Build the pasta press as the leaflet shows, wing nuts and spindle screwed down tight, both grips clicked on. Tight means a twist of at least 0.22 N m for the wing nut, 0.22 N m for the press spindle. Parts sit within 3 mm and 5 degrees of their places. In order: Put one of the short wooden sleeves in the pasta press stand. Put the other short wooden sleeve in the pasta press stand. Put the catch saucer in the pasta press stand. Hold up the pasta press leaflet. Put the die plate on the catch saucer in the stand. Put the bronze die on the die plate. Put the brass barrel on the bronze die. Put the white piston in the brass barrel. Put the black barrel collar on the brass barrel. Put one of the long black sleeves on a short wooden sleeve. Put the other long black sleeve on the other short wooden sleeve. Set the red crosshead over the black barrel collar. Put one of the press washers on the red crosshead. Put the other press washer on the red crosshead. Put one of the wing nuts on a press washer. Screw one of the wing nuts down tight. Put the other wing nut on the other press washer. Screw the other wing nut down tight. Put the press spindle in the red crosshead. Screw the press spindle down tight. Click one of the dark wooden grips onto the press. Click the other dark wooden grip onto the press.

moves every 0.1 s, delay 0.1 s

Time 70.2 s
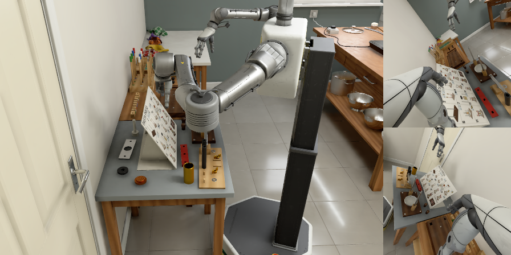C530 R526656734500600500426500433104t509490633i526612635m506613635r489543572e630606754 L478656575500600500521500402104t509509633i525389635m507388635r489457571e518613471

L480499446
L480500446
L481500448
L483500452
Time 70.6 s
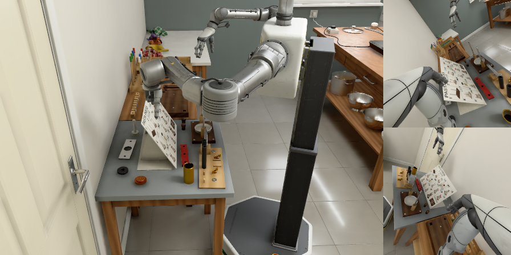C530 R526656735500600500426500433104t509490633i526612635m506613635r489543572e630606754 L469656553500600501521501402104t509509633i525389635m507388635r489457571e530600463

L487499462
R500499499 L491499474
R491500498501504499500 L496499486
R481501496503508497500
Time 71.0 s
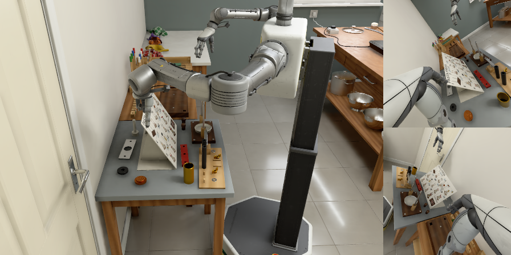C530 R526656734500600500426500433104t509490633i526612635m506613635r489543572e630606754 L463656538500600501521501402104t509509633i525389635m507388635r489457571e535595460

R471502494504512495500
R465502492505516494500
R463501492505518493500
R463501492505518493500
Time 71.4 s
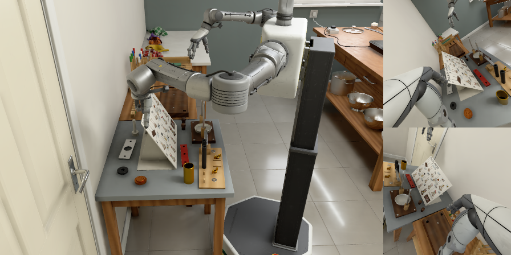C530 R516657733507600504417508446104t509490633i526612635m506613635r489543572e618612755 L463656536500600500521500402104t509509633i525389635m507388635r489457571e535595460

R464501492504518493500
R464502492504518493500
R464502493504518493500
R464502494503517493500
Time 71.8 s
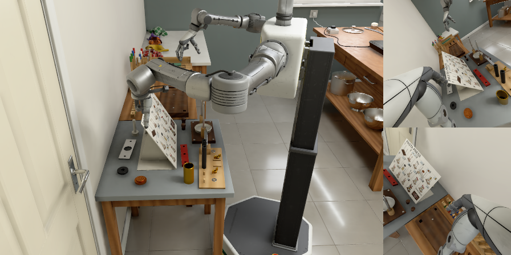C530 R501658730520598506407521469104t509490633i526612635m506613635r489543572e598618754 L463656536500600500521500402104t509509633i525389635m507388635r489457571e535594460

R470502495502513494500
R478501496501509496500
R490500498
hold
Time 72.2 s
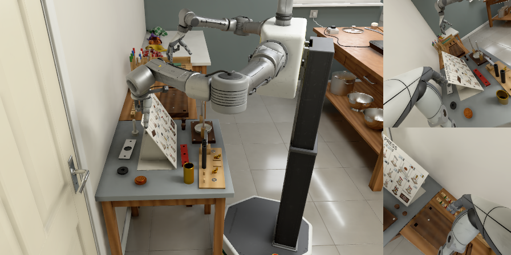C530 R488659727530595504405530488104t509490633i526612635m506613635r489543572e581620749 L463656536500600500521500402104t509509633i525389635m507388635r489457571e535594460

hold
R502500501500501500500
hold
R500500500500500500500
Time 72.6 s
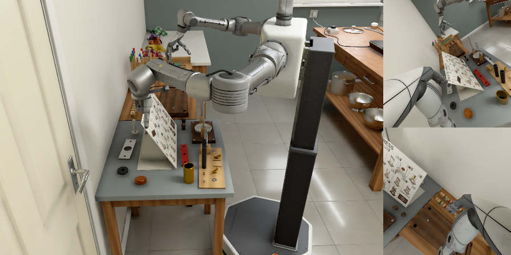C530 R487659727530595504405531490104t509490633i526612635m506613635r489543572e580621749 L463656536500600500521500402104t509509633i525389635m507388635r489457571e536594460

hold
R502499500
R503499501
R503500502 L503499501
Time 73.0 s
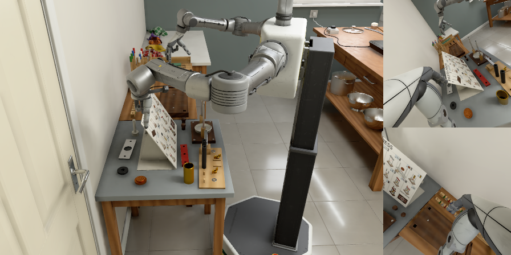C530 R487659727530595504405531490104t509490633i526612635m506613635r489543572e580621749 L463656536500600500521500402104t509509633i525389635m507388635r489457571e536594460

R502500502
hold
hold
hold
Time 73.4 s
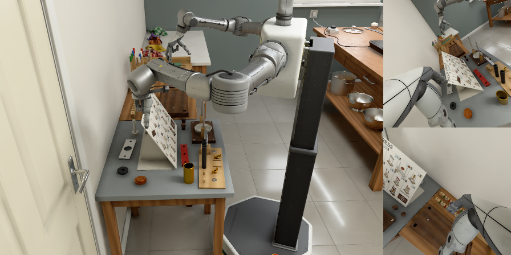C530 R487659728530595504405531490104t509490633i526612635m506613635r489543572e580621749 L463656536500600500521500402104t509509633i525389635m507388635r489457571e536594460

B499502502
B495509512
B487520528
B479532545
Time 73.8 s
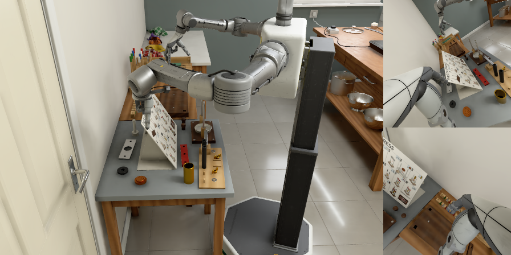C530 R485660724530595504406531487104t509490633i526612635m506613635r489543572e579621747 L465656532500600499523499403104t509509633i525389635m507388635r489457571e537594458

B472542558
L503500491 B468548567
B466550570
B468547566
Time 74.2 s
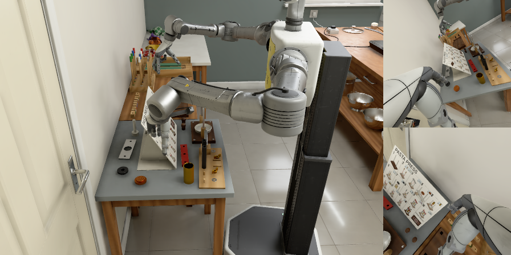C530 R472659678529595510409531472104t509490633i526612635m506613635r489543572e562621722 L485657485500600500540500408104t509509633i525389635m507388635r489457571e566593430

B473540557
B480531544
B488519528
hold
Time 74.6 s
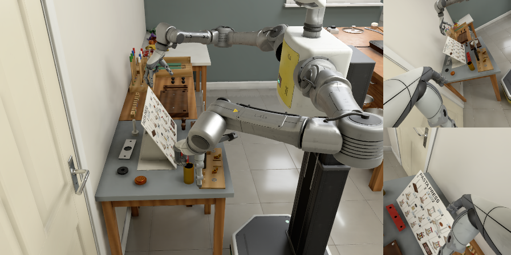C530 R468658638527595514414531459104t509490633i526612635m506613635r489543572e548621692 L509656449500600501553500415104t509509633i525389635m507388635r489457571e600594404

hold
hold
hold
hold
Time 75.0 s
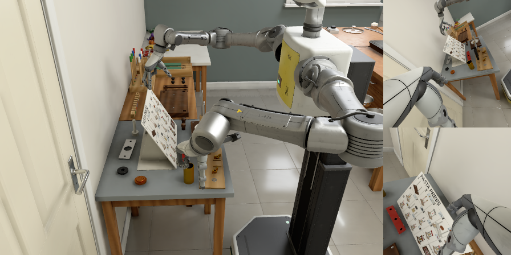C530 R466660637528595514415531458104t509490633i526612635m506613635r489543572e546621688 L509656450501600500554500416104t509509633i525389635m507388635r489457571e604595402

hold
hold
hold
hold
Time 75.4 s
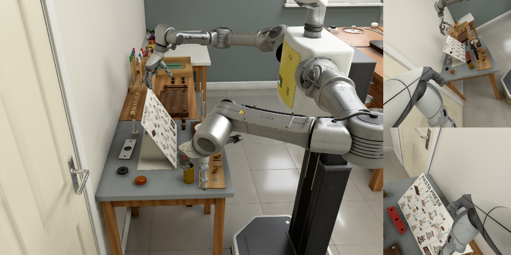C530 R467659636527595514415531458104t509490633i526612635m506613635r489543572e547621688 L510656448500600500554500416104t509509633i525389635m507388635r489457571e604594402

R500500502
Rt500503501i500498501m500499500
R496502497501503499500t501506501i500495501m500495500
R489507493501507497500t501509501i500492501m500492500
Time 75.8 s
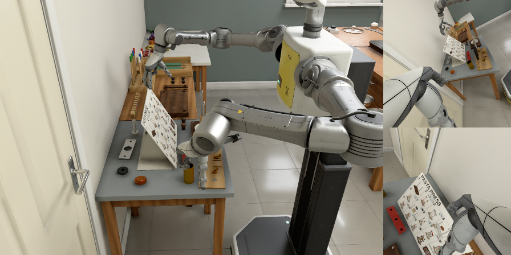C530 R466659636527595514415531458104t509491633i526611635m506612635r489543572e546621688 L510656449500600500554500416104t509509633i525389635m507388635r489457571e604594402

R480513488502511495500t502511500i500491500m500490500
R474516487503515494500t502509499m500489500
R472517486503517493500t501509500m500489500
R473517486502517492500t501509500i500498498m500489500
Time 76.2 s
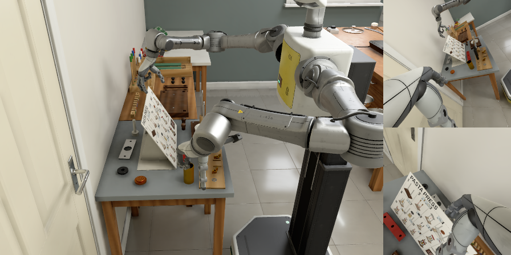C530 R458665631537592511412539474079t511504634i526599636m506600635r489543572e538623679 L510656448500600500554500416104t509509633i525389635m507388635r489457571e604594402

R473517485502516493500t502510500i500494499m500489500
R472518485502515494500t502510500i500491500m500489500
R478520489501510496500t502510500i500490500m500489500
R487520494t501509500i500489500m500495500
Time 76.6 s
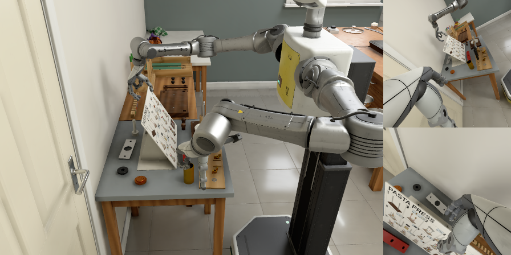C530 R446672625549587503413549495058t513515634i526593636m506586635r489543572e526624663 L510656448500600500554500416104t509509633i525389635m507388635r489457571e604594402

R496514498t500502500i500489500m500495500
Rt500502500i500495500
Rt500502500i500495500
Rt500507499i500497499m500496499r500500499
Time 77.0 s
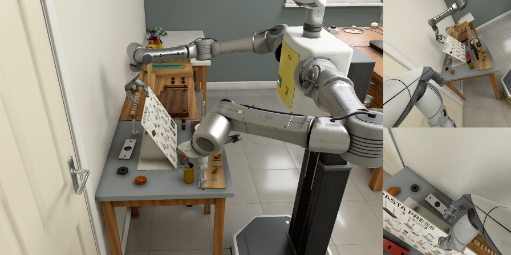C530 R444677624550587503413550496044t514521634i526582635m506580635r489543572e523626658 L510656448500600500554500416104t509509633i525389635m507388635r489457571e604594402

R501500501t500499500i500499500m500499500r500501500
Rt500501500i500499500m500499500
R501500501t500498501m500501501
R501500501
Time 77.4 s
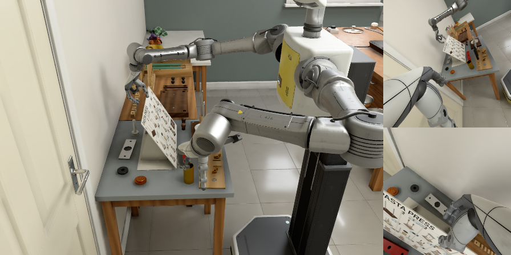C530 R444677624549587503413549496040t514523634i526579635m506578635r489544571e524626658 L510656448500600500554500416104t509509633i525389635m507388635r489457571e604594402

R501500501500501500500r500499500
hold
hold
R505506501t501504499i500498500m500496499
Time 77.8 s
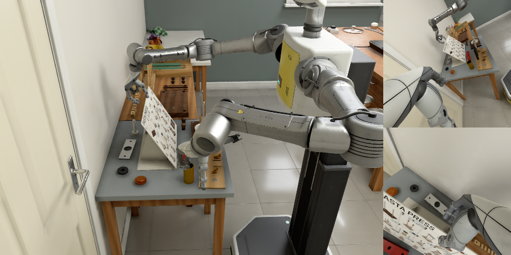C530 R444677624549587502413549497040t514522635i525579635m506579636r489543572e523626657 L510656448500600500554500416104t509509633i525389635m507388635r489457571e604594402

R510513500t501505499i500496500m500495499
R513518501t501505500i500496500
R513518501t500504500i500498500
R512518501500500500500t501517496i499492498m500492498r500501497
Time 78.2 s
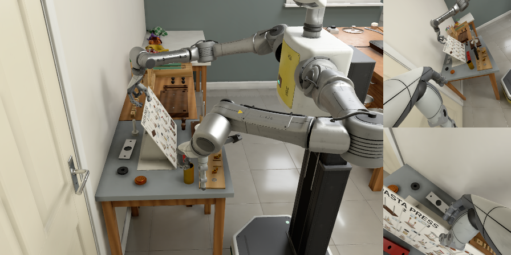C530 R447683624549587502413549497031t515527634i525575635m506574635r489543572e526629659 L510656448500600500554500416104t509509633i525389635m507388635r489457571e604594402

R510515500t500500501i500499500m501500500r500501500
R507508500t499497501
Rr500500502
hold
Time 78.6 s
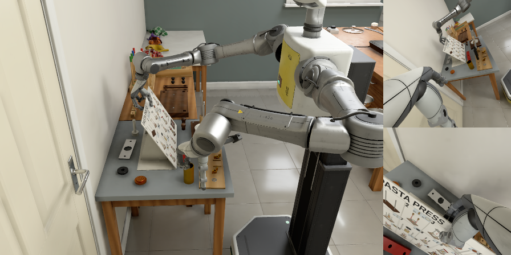C530 R450688623549587503413549497027t515530634i525573635m507573635r489544571e528633661 L510656448500600500554500416104t509509633i525389635m507388635r489457571e604594402

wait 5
Rt501506499i500497500m500497500
Rt501507500i500496501m500496501
Ri500496500
Rt501504500i500495500m500495500
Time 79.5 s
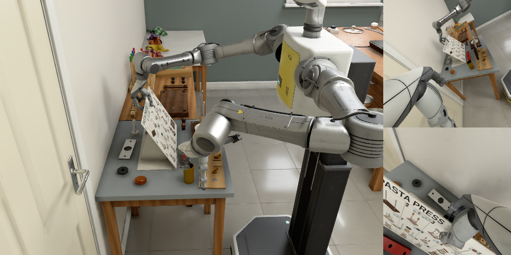C530 R450688623549587503413549497023t516532634i525572636m507571635r489544572e528633662 L510656448500600500554500416104t509509633i525389635m507388635r489457571e604594402

Rt501504500i500493500m500494500
Rt501504500m500494500
Rt501504500i500494500m500495500
Rt501504500i500493500m500494500
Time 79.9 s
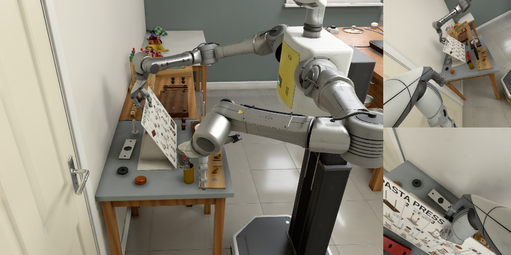C530 R450688623549587503413549497011t516537634i526565636m507565636r489544572e528633662 L510656448500600500554500416104t509509633i525389635m507388635r489457571e604594402

Rt501504500i500493500m500494500
Rt501504500i500493499m500494499
Rt501504500i500497499m499495499
R502499501t501509497i499493498m499495498r500500499
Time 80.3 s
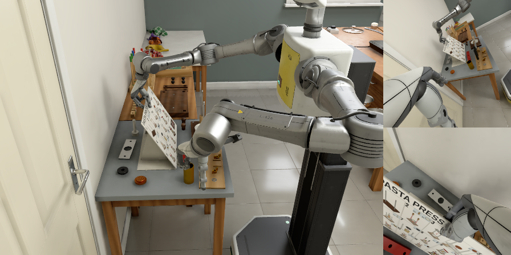C530 R450688623549587503413549497001t517541635i526558636m507558636r489544572e528633662 L510656448500600500554500416104t509509633i525389635m507388635r489457571e604594402

Rt504530485i496484493m498486492r500500497
Rt507546471i493475487m498478486
Rt508549466i491473484m498475483r500500497
Rt508549466i491472484r500500497
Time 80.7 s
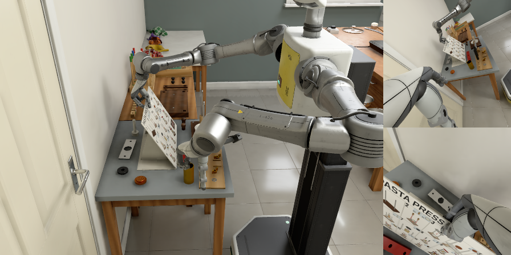C530 R451688623549587503413549497000t517544634i527556636m506557635r489544569e528633662 L510656448500600500554500416104t509509633i525389635m507388635r489457571e604594402

Rt507548467r500500497
Rt507548467r500500497
R501498501t507548467r500500497
Rt507548467r500501497
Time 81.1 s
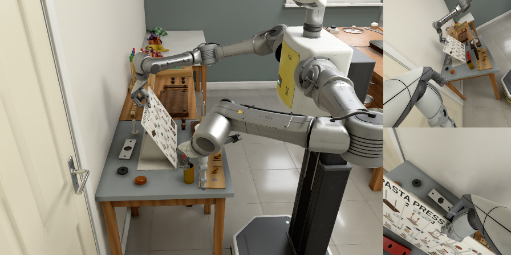C530 R450688623549587503413549497000t518544633i526556636m507557635r489544565e528634662 L510656448500600500554500416104t509509633i525389635m507388635r489457571e604594402

Rt507548467r500501497
R501497501t507548467r500501497
Rt507548467r500501498
Rt507548467
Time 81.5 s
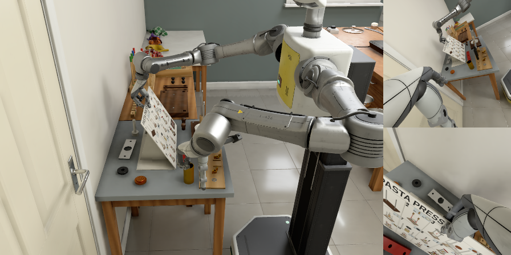C530 R450688623549587503413549497000t518544633i526557636m507557635r489545562e528633662 L510656448500600500554500416104t509509633i525389635m507388635r489457571e604594402

Rt507548467r500501499
Rt507548467
R503498501500500501500t507548467
R508495501500500503500t507548467
R515492501500500505500t507548467
R519489501500500507500t507548467
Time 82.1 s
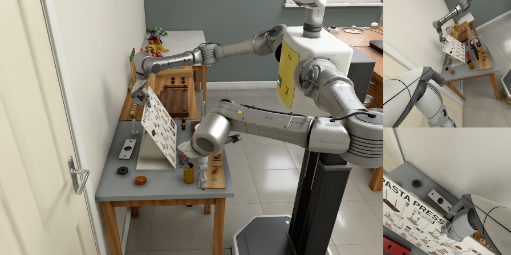C530 R451687623547588503412547497000t518544633i526557636m507557635r489546560e530634664 L510656448500600500554500416104t509509633i525389635m507388635r489457571e604594402

R521489502500500508500t507548467e517500523
R521489502499500508500t507548467
R521490501499500508500t506548467
R521489502499500508500t506548467
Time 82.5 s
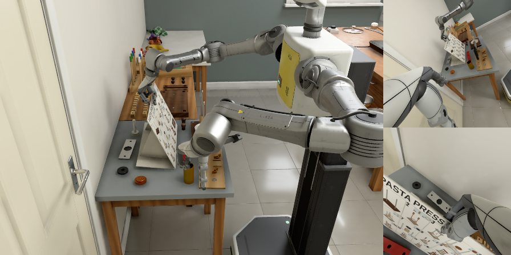C530 R459683624537593502407537497000t518544633i526557636m507557635r489546560e538634674 L510656448500600500554500416104t509509633i525389635m507388635r489457571e604594402

R521487501500500507500t506548467
R520487502500500506500t506548467
R517488501500500505500t506548467
R510488501499500503500t506548467i492471484m498476484
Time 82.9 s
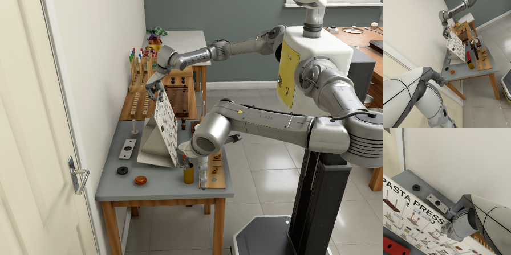C530 R466679624526597502403526497000t518544633i526557636m507557635r489546560e546635682 L510656448500600500554500416104t509509633i525389635m507388635r489457571e604594402

R504486501t506548467
R501487500t506548467
R501488500t506547467m498476484
R501492501t506547467
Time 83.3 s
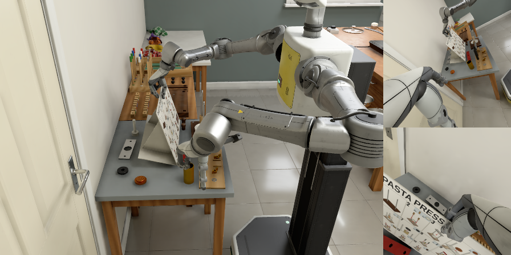C530 R469675624523597501403523497000t518544633i526557636m506557635r489546560e547633684 L510656448500600500554500416104t509509633i525389635m507388635r489457571e604594402

R501495501t506547467
Rt506547467
Rt506547468
Rt505547468
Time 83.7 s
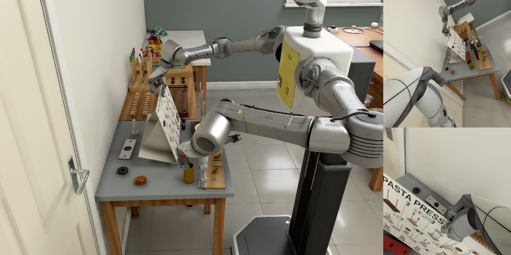C530 R469673624523597501403523497000t518545633i526557636m507557635r489546560e547633685 L510656448500600500554500416104t509509633i525389635m507388635r489457571e604594402

Rt505547468
R501499500t505547468
Rt505547468
Rt505547468i491470483
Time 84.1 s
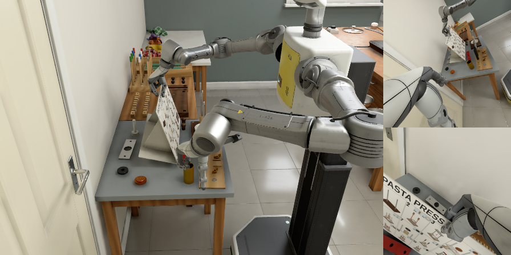C530 R469673624523597501403523497000t518545633i526557636m507557635r489546560e547633684 L510656448500600500554500416104t509509633i525389635m507388635r489457571e604594402

R502499501t505547468
Rt505547468
Rt505547468
R501494501t505547468i491471483
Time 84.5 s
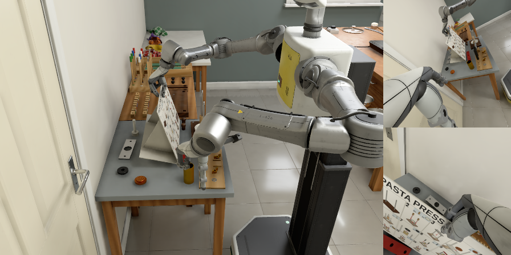C530 R469673624523597501403523497000t518544633i526557636m507557635r489546560e547633684 L510656448500600500554500416104t509509633i525389635m507388635r489457571e604594402

R502486503t505547468m498476485
R504478510t505547468
R508473521t505547468
R513470531t505547468m498476484
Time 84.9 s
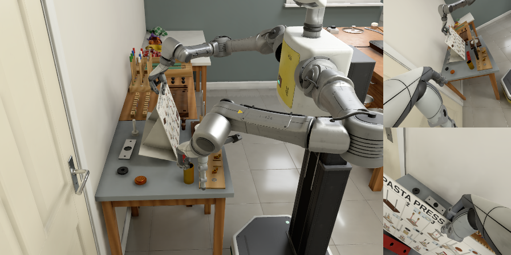C530 R469669626523597501403523497000t518544633i526557636m506557635r489546560e547630686 L510656448500600500554500416104t509509633i525389635m507388635r489457571e604594402

R516468540t505547468
R517467544t505547468
R517467546t505547468i491470483
R517467545t505547468
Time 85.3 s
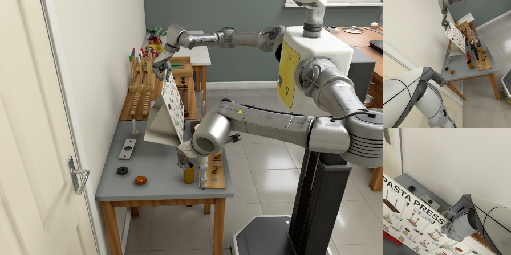C530 R475657640523597501403523497000t518544633i526557636m507557635r489546560e557621696 L510656449500600500554500416104t509509633i525389635m507388635r489457571e604594402

R518467545t505547468
R518467545501502499500t505547468
R518467545501505499500t504547468
R517466545500509500500t504547468e528467511
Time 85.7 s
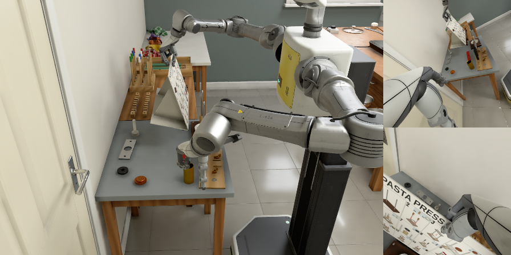C530 R481644659523597501403523497000t518544633i526557636m507557635r489546560e570608704 L510656449500600500554500416104t509509633i525389635m507388635r489457571e604594402

R517467545500511500500t504547468e529465509
R518467546500512500500t504547468
R518467545500513499500t504547468
R518467545500513499500t504547468
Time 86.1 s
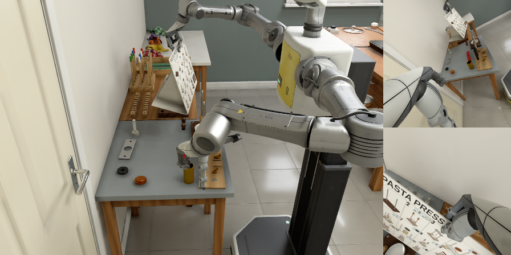C530 R488631678523597498403523511000t518544633i526557636m507557635r489546560e583593708 L510656449500600500554500416104t509509633i525389635m507388635r489457571e604594402

R518467545500513500500t504547468
R517467544500512500500t504547468
R517468542500511500500t504547468
R515473536501508500500t504547468
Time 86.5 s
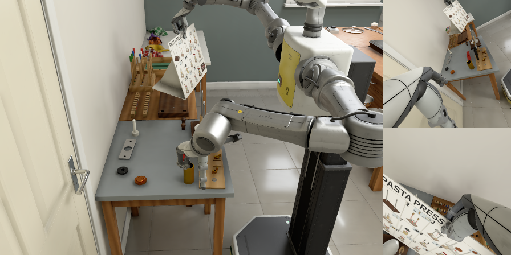C530 R494618696522597493407523529000t518544633i526557636m507556635r489546560e594578708 L510656449500600500554500416104t509509633i525389635m507388635r489457571e604594402

R513480526501506500500t504547468
R508488515t504547468i491470482
R505494507t504547468
Rt504547468
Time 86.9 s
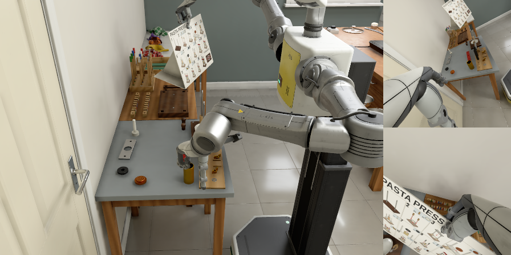C530 R499609708521597491410523537000t518544633i526557636m507556635r489546560e599569706 L510656449500600500554500416104t509509633i525389635m507388635r489457571e604594402

Rt504547468
R502498499t504547469
Rt504547469
R502498499500501500500t504547469
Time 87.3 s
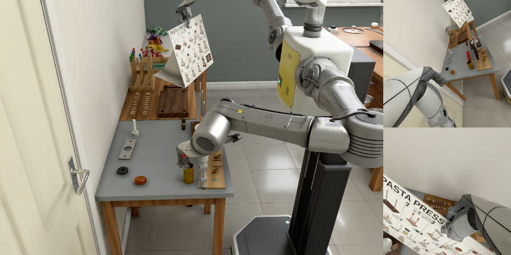C530 R499609708521597491410523537000t518544633i526556636m507556635r489546560e599569705 L510656449500600500554500416104t509509633i525389635m507388635r489457571e604594402

Rt503547469m498477485
Rt503547469
Rt503547468
Rt503547468
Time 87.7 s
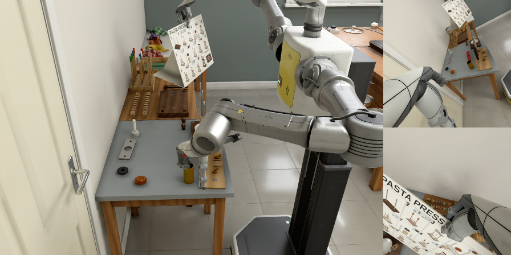C530 R499609708521597491410523538000t518544633i526556636m507556635r489546560e599569706 L510656449500600500554500416104t509509633i525389635m507388635r489457571e604594402

R503499499t503547469
R504499499t503547469
Rt503547469
R503498499t503547468
